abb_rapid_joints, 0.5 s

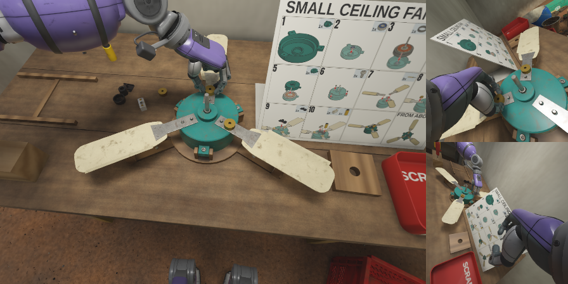R joints 96 104 -45 106 123 -80 -33, 364 -416 323, 0 -1 -100, 74 67 0, 16, tips 17 25 106, 17 69 108, 6 44 74, -10 40 66. L joints 110 41 -93 96 102 -49 -33, 511 51 95, 0 0 -100, -17 99 0, 17, tips 16 -32 123, 25 -65 125, 6 -64 125, -10 -40 60. Torso joints 407. Base. Head 6 61. Camera 159 6 469, 48 5 -88, 10 -100 0
T_ROB_R: MoveAbsJ [96.2,103.6,-44.9,106.4,122.5,-80.1,-33.2], vmax, fine, tool0;
T_ROB_R: g_MoveTo 15.8;
T_ROB_R: Set_thumb [16.7,25.3,106.2];
T_ROB_R: Set_index [17.3,68.7,107.9];
T_ROB_R: Set_middle [6.3,43.5,74.0];
T_ROB_R: Set_ring [-9.9,40.5,66.0];
T_ROB_L: MoveAbsJ [110.2,40.7,-93.5,95.7,102.2,-49.4,-32.7], vmax, fine, tool0;
T_ROB_L: g_MoveTo 17.3;
T_ROB_L: Set_thumb [16.0,-32.2,123.4];
T_ROB_L: Set_index [24.5,-64.9,125.4];
T_ROB_L: Set_middle [6.1,-64.1,125.1];
T_ROB_L: Set_ring [-9.9,-40.0,59.8];
Set_torso [407.5];
Set_base [0.0,0.0,0.0];
Set_head [5.6,61.3];

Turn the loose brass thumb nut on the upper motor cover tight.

T_ROB_R: MoveAbsJ [96.2,103.8,-45.2,106.6,122.6,-79.8,-33.3], vmax, fine, tool0;
T_ROB_R: g_MoveTo 16.1;
T_ROB_R: Set_thumb [16.6,25.3,106.1];
T_ROB_R: Set_index [17.3,68.6,107.9];
T_ROB_R: Set_middle [6.3,43.1,73.6];
T_ROB_R: Set_ring [-9.9,40.5,66.1];
T_ROB_L: MoveAbsJ [108.7,20.5,-88.6,62.5,119.5,-90.5,-100.0], vmax, fine, tool0;
T_ROB_L: g_MoveTo 2.4;
T_ROB_L: Set_thumb [16.6,-47.9,117.8];
T_ROB_L: Set_index [22.7,-54.6,122.5];
T_ROB_L: Set_middle [5.9,-55.6,121.8];
T_ROB_L: Set_ring [-9.9,-41.4,57.2];
Set_torso [408.6];
Set_base [-0.1,-0.2,0.0];
